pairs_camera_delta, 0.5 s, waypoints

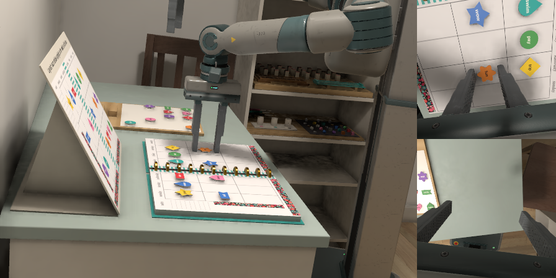R -110 -364 2055, -11 95 28, 12 -27 96, 128. L -7 18 1534, -11 95 29, -98 -7 -16, 42. Base. Camera 478, 11 -95 -28

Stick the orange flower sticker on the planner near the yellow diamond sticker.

R: position x=+0 y=+0 z=+0 rotation rx=-0.1 ry=+0.0 rz=+0.1 | L: position x=+1 y=-12 z=-3 rotation rx=+0.0 ry=+0.0 rz=+0.0 | base forward=+0 left=+0 turn_left=+0.0
